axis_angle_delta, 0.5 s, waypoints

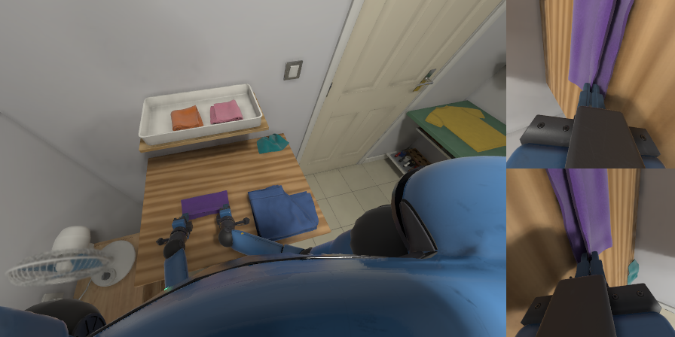R 434 38 787, 79 -2 -61, 61 -1 79, 7. L 439 244 786, 78 -1 -62, -62 1 -78, 4. Base. Camera 98 -18 1629, 53 -14 -84, -26 -97 0

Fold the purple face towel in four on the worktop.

right position: -0.1 0.0 0.5; gripper: 2.2
left position: 0.0 0.0 0.5; rotation: -0.05 -0.11 -0.99 0.5; gripper: 2.2
base: 0.0 0.0 0.0
